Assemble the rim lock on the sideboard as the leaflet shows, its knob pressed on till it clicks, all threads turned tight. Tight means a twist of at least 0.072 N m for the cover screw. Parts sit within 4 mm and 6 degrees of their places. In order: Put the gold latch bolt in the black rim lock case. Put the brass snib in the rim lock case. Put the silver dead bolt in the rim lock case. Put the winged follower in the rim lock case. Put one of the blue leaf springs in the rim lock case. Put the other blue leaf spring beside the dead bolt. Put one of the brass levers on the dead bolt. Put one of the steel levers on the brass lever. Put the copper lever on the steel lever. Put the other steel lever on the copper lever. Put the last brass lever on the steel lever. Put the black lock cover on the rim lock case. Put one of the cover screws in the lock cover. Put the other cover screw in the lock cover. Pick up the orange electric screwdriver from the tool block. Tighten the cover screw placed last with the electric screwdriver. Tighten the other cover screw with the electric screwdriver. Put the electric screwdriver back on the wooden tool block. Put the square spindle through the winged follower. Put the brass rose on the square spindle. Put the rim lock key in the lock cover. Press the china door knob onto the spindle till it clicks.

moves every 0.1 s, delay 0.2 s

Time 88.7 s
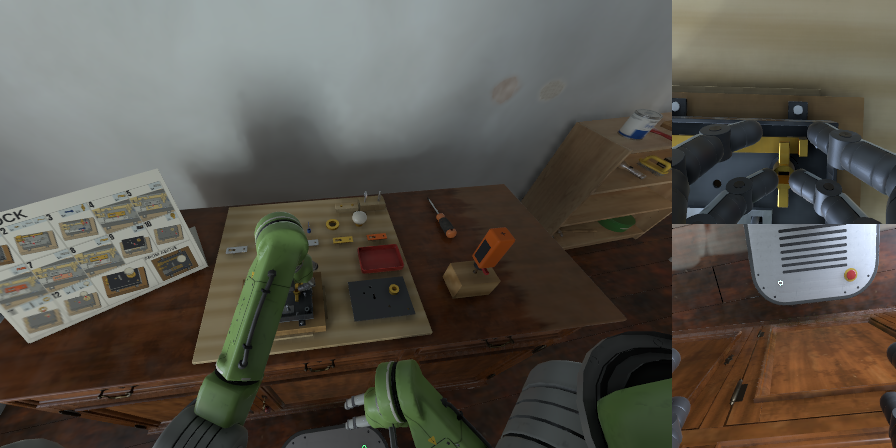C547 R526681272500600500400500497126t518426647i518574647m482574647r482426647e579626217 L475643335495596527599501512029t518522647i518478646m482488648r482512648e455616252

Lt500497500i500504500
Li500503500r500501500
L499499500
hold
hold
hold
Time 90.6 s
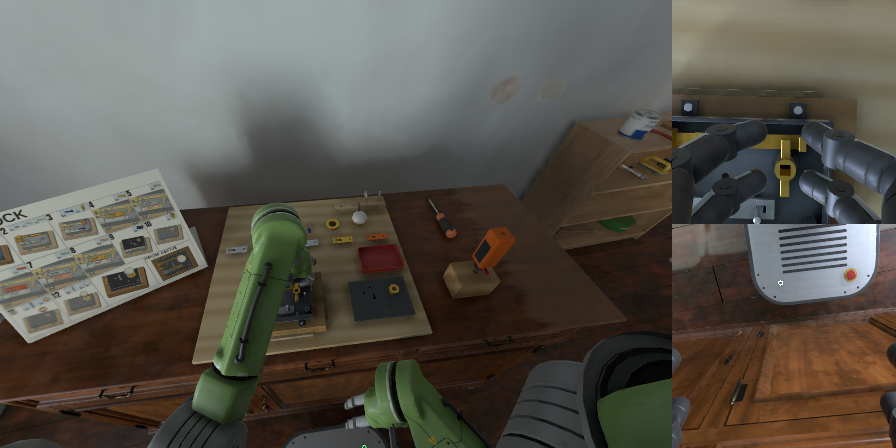C547 R526681272500600500400500497126t518426647i518574647m482574647r482426647e579626217 L475638335495596527599501512020t518518646i518482647m482482647r482518647e455613254

L502499540505500500500
L502501549506500500500
L503504552507500500500
L502507553508500501500
L502509553508500501500
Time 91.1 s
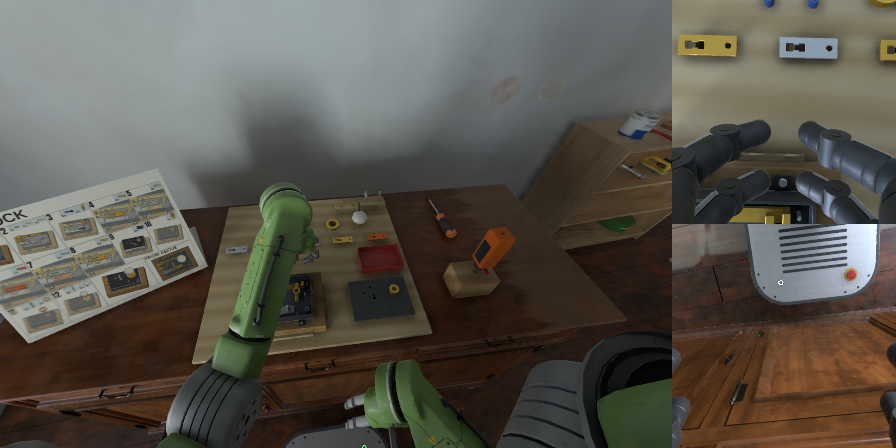C547 R526681272500600500400500497126t518426647i518574647m482574647r482426647e579626217 L476637354495594533599501512017t518516646i518484646m482483647r482516647e458613265

L502511553508500500500
L503512551509501500500
L502513547508501500500
L502512542507500500500
L501509532506500500500
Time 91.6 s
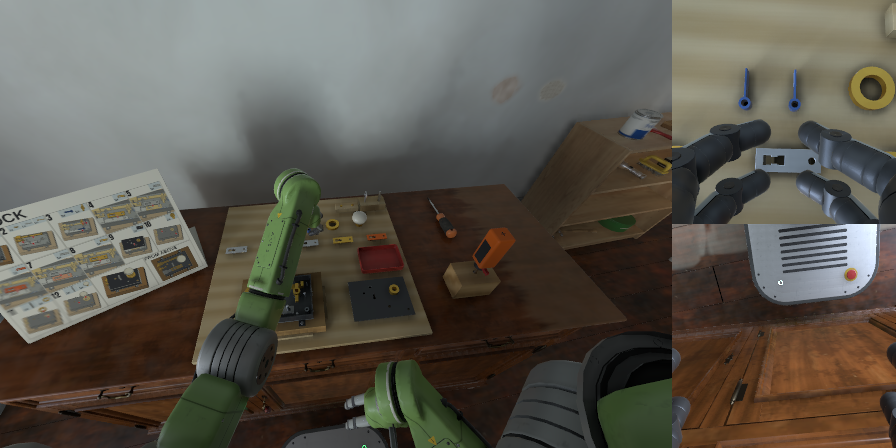C547 R526681272500600500400500497126t518426647i518574647m482574647r482426647e579626217 L478643382494590544599501512017t518516646i518484646m482483647r482516647e462612282

L501506521505500500500
L500502510
hold
hold
hold
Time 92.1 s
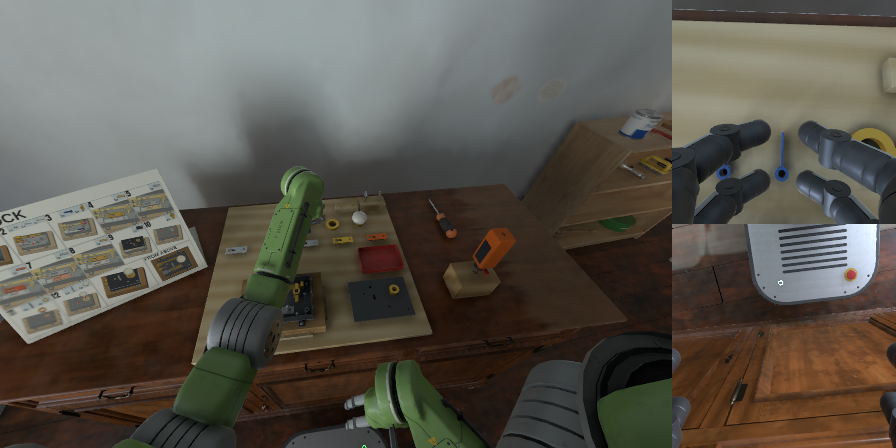C547 R526681272500600500400500497126t518426647i518574647m482574647r482426647e579626216 L478647394494587549599500512017t518516646i518484646m482483647r482516647e463611291

L499507498
L499514498
L499516498
L499513499
L500508499
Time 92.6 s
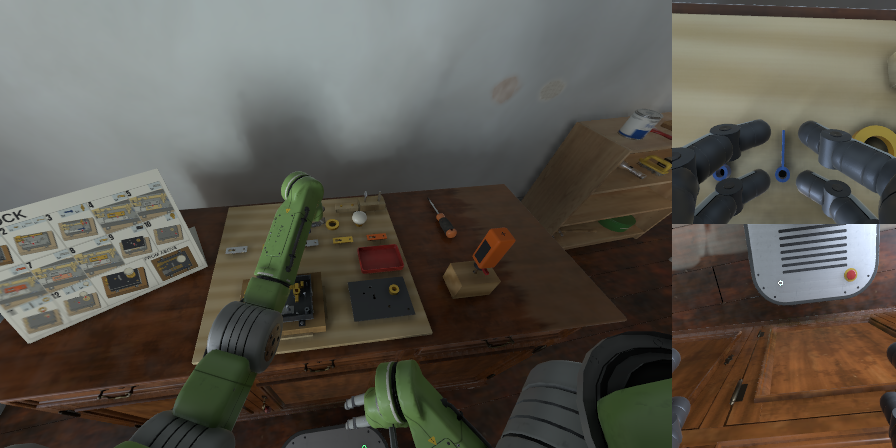C547 R526681272500600500400500497126t518426647i518574647m482574647r482426647e579626216 L478650394494587549599500512017t518516646i518484646m482483647r482516647e463612290

hold
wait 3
Lt500498500i500502500m500503500r500497500
Lt500495500i500505500m500505500r500495500
L499500499m500505500r500495500
Lt500495500i500505500m500505500r500494500
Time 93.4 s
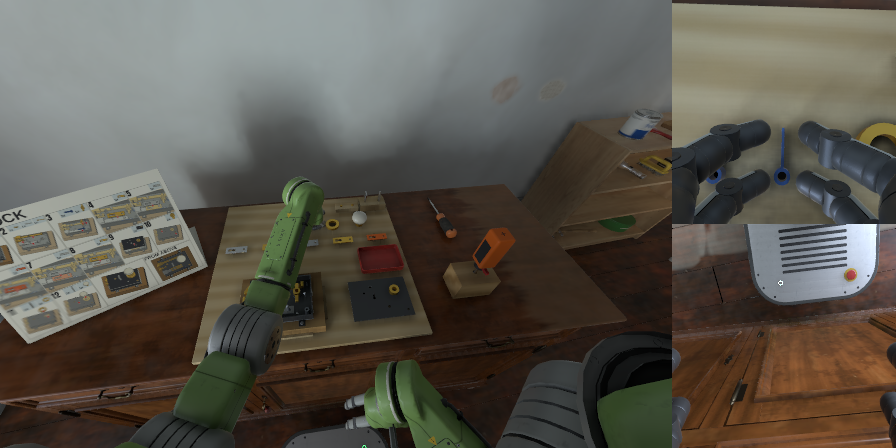C547 R526681272500600500400500497126t518426647i518574647m482574647r482426647e579626216 L478653394494587549599500512016t518516646i518484646m482484647r482516647e463614290

Lt500495500i500505500m500505500r500494500
Lt500495500i500505500m500505500r500494500
Lt500495500i500505500m500506500r500495500
Lt500499500i500501500m500502499r500498499
Lt500496498i500506497m500507497r500493497
